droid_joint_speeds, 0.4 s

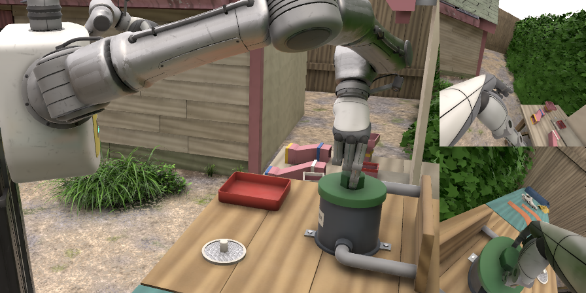R joints 104 53 -112 79 -75 103 -20, 598 -293 148, 0 0 -100, -54 -84 0, 35, tips 13 15 134, 16 86 136, 7 47 80, -11 43 71. L joints -20 54 60 141 72 -82 90, 403 541 289, 63 -53 -57, -60 -80 8, 104, tips 9 10 133, 25 -112 135, 7 -113 135, -11 -113 131. Torso joints 637. Base. Camera 95 -1065 535, 27 90 -35, 96 -29 -1

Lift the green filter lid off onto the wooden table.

[-0.27, 0.04, 0.07, -0.53, 0.91, 0.10, 1.42, 0.66, 0.000, 0.000, 0.000, 0.000, 0.000, 0.000, 0.000, 0.000, 0.000, 0.000, 0.000, 0.000, 0.00, 0.00, 0.00, 0.00, 0.00, 0.00, 0.00, 0.00, 0.000, 0.000, 0.000, 0.000, 0.000, 0.000, 0.000, 0.000, 0.000, 0.000, 0.000, 0.000, 0.000, 0.000, 0.000, 0.000]
